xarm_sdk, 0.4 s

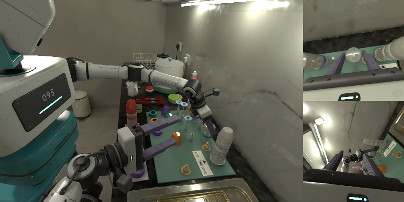R 528 0 274, 77 64 0, 0 0 -100, 80. L 727 264 91, 48 12 -87, 25 -97 0, 67. Base. Camera 498 -359 589, -9 86 -51, 99 12 3
right.set_servo_cartesian([527.6, -0.1, 274.2, -90.0, 0.1, -50.6])
right.set_gripper_position(528)
left.set_servo_cartesian([727.2, 263.6, 91.2, -179.9, -29.6, 14.3])
left.set_gripper_position(442)
base.move(0.0, 0.0, 0.0)

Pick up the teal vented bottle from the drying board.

right.set_servo_cartesian([527.4, 0.2, 273.9, -90.0, 0.1, -50.5])
left.set_servo_cartesian([727.1, 263.4, 99.3, -179.9, -29.6, 14.3])
left.set_gripper_position(349)
base.move(-0.2, 0.0, 0.0)
